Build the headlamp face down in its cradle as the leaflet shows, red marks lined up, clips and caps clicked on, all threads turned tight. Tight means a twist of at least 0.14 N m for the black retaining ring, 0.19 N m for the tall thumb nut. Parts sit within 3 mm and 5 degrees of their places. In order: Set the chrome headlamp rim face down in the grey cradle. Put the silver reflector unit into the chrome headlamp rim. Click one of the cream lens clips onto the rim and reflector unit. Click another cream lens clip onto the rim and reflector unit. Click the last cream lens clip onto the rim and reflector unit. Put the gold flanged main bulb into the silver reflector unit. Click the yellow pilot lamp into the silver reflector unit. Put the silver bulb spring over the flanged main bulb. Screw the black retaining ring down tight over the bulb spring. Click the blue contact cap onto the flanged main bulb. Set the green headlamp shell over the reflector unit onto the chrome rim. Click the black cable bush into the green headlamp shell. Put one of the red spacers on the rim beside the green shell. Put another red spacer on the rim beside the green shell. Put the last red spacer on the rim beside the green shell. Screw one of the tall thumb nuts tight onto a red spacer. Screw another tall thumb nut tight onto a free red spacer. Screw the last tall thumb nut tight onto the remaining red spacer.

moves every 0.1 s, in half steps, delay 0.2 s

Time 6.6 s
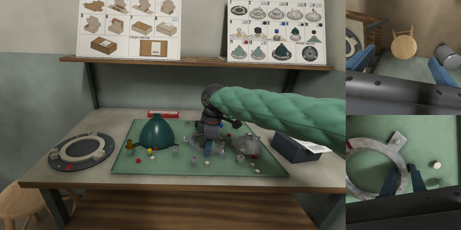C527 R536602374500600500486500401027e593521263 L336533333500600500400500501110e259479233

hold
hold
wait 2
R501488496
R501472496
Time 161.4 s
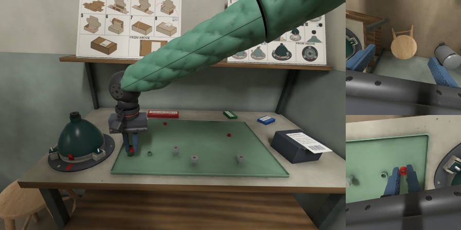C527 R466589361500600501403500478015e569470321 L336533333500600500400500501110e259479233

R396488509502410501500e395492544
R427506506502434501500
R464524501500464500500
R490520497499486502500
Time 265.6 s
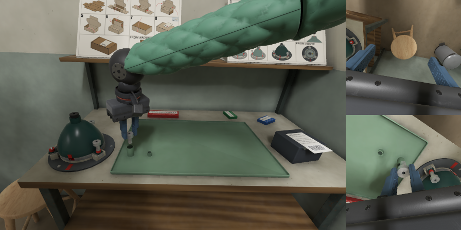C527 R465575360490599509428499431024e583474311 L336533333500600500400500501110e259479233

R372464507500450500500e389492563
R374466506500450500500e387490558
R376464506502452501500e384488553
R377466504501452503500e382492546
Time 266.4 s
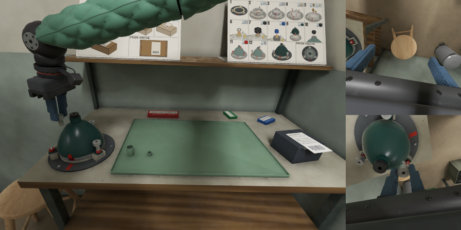C527 R411563363486599500493499400024e539469333 L336533333500600500400500501110e259479233

R468572500501486503500
R494572500
R501562496
R503532497
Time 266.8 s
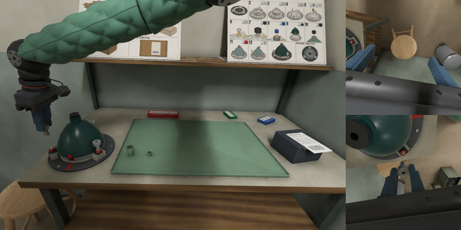C527 R399576364486599498509499400024e523475335 L336533333500600500400500501110e259479233

R503510497
hold
hold
hold
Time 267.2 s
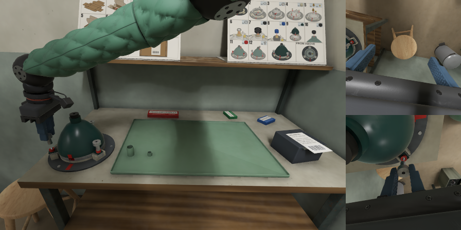C527 R399582363486599499509500400024e521481333 L336533333500600500400500501110e259479233

hold
R503496499
R503494499
hold
hold
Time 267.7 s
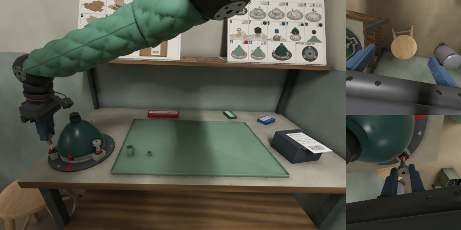C527 R399582364486599499509500400024e521481333 L336533333500600500400500501110e259479233

hold
R502510494
R500524494500498500500
R502524494
R503514497
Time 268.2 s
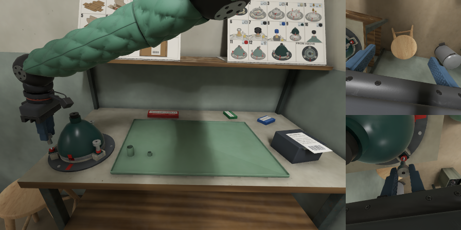C527 R399583363486599499509500400024e521481333 L336533333500600500400500501110e259479233

hold
hold
hold
R503502499500530500500e488508498
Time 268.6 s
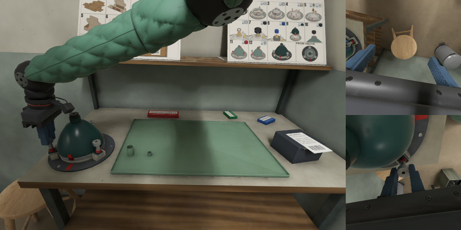C527 R399586363485599498510500400023e520483332 L336533333500600500400500501110e259479233

R503502499500558500500
R503502497500572500500
R503502497500568500510
R503502497500544500507
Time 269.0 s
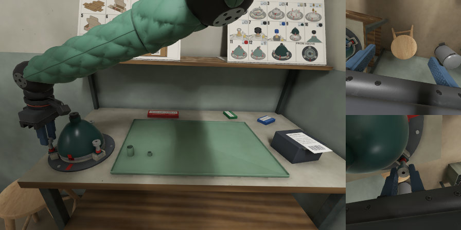C527 R399586363485599501489500401023e521484332 L336533333500600500400500501110e259479233

hold
hold
R503498497500494500500e484498503
R503494497499460497500e478484510
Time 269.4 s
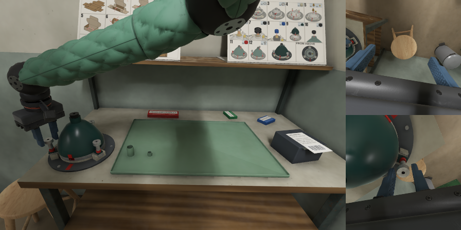C527 R399587363487599506459500409030e522487331 L336533333500600500400500501110e259480233

R503490497497420495500
R501488498500400494500
R501492498500396494500e462478513
R501496498500396494500e458478512
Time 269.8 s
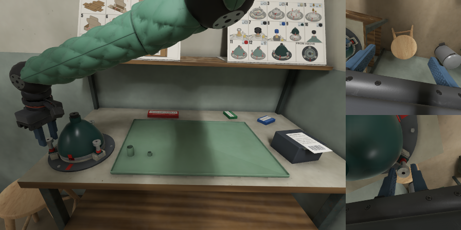C527 R399586363487599502486500401030e520483332 L336533333500600500400500501110e259479233

R501496498501392496500
R503496499503390497500e460484508
R503496497505392497500
R503496497505392497500e460484508
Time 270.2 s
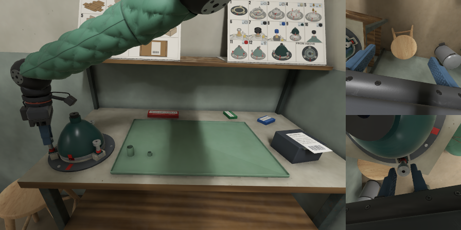C527 R399586363493600494559500419030e515478335 L336533333500600500400500501110e259479233

R503496499505392497500
R501496498506392500500
R501496498506392500500e472490503
R503500499506390502500e473488504
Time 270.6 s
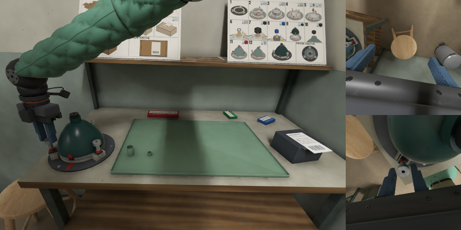C527 R399586363500600495599500485030e509473337 L336533333500600500400500501110e259480233

R503504499505392504470
R503506497503426503500
R503500497502470501500
hold
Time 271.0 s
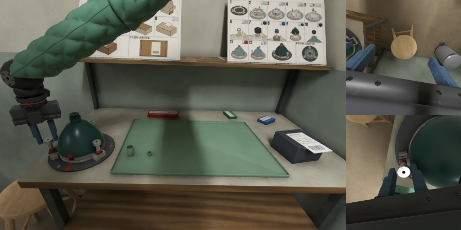C527 R399586363501600499580500560024e507470338 L336533333500600500400500501110e259480233

hold
hold
R503502497500548500500e489512496
R503502497500594500500
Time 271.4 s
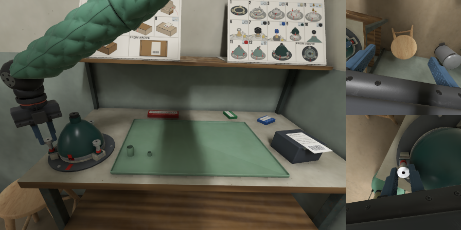C527 R399586363500600500571500570023e507469338 L336533333500600500400500501110e259480233

R503502497500616500500
R503502497500614500500e494530492
R503502497500616500500
R503502497501618498500
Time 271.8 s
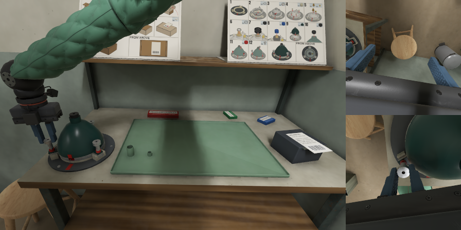C527 R399586363500600500599500515023e508472337 L336533333500600500400500501110e259480233

R501502496501618498500e493534489
R501502496500618500500
R501502496500616500500e493534489
R501502496500616500500
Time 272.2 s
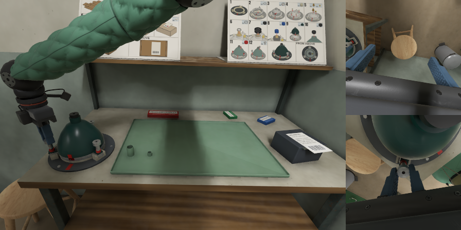C527 R399587363500600500578500437023e510476336 L336533333500600500400500501110e259480233

R501502496500618500500e494536487
R501502496500618500500
R501502498500618500500
R501502498502616501500e495540484
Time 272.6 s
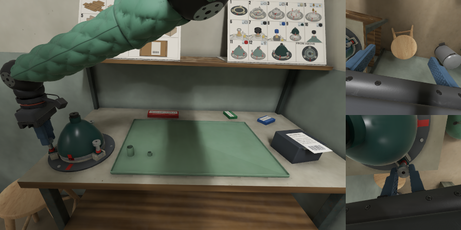C527 R399587363501600500506500400023e512481334 L336533333500600500400500501110e259480233

R501502498502616501500
R501502496502616501500e493538483
R501502496502618501500
R501502496500616500500e492542480
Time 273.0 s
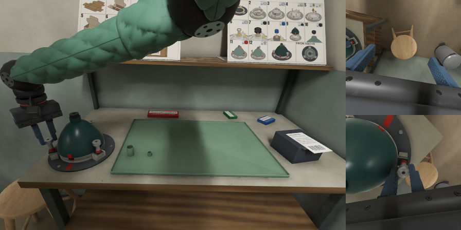C527 R399587363501600500430500429023e514488331 L336533333500600500400500501110e259480233

R503502497500618500500
R503502497500618500500e492542479
R503502497500616500500
R503502497502616501500e488544477
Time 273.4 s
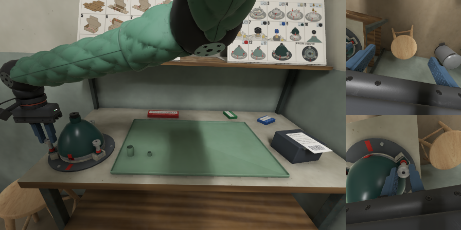C527 R399587363501600500400501504023e515495327 L336533333500600500400500501110e259480233

R503502497502616501500
R503502497500618500500e486548472
R503502497499618502500
R503502497499608502510e484544472
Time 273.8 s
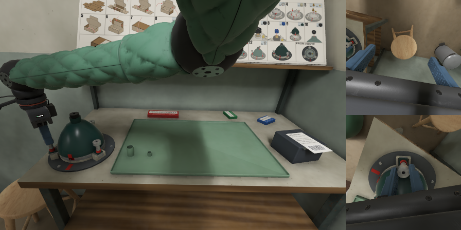C527 R399587363501600500436500577023e516503323 L336533333500600500400500501110e259480233

R503502497500570500507
R503502497500530500500
hold
R503496499502494501500
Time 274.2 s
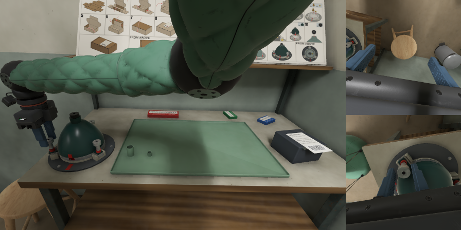C527 R399587363501600500492500600030e516511318 L336533333500600500400500501110e259480233

R501492498500454500500
R501488498500410500500e491462527
R503488499499390502500e492452533
R503494499499384502500e488454530
